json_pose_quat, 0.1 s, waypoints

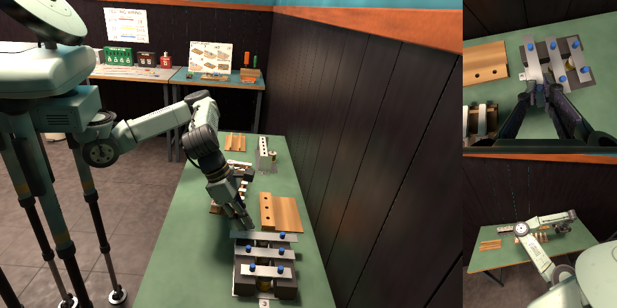R 656 -316 110, 47 -21 -86, -41 -91 0, 13. Base. Camera 511 -833 607, 16 86 -49, 99 -15 6
{"arm": {"position": [0.656, -0.316, 0.110], "rotation": [0.056, 0.942, -0.204, 0.259], "gripper": 0.013}, "base": [0.000, 0.000, 0.000]}

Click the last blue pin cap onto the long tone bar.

{"arm": {"position": [0.656, -0.315, 0.105], "rotation": [0.057, 0.942, -0.205, 0.258], "gripper": 0.000}, "base": [0.000, -0.001, 0.000]}
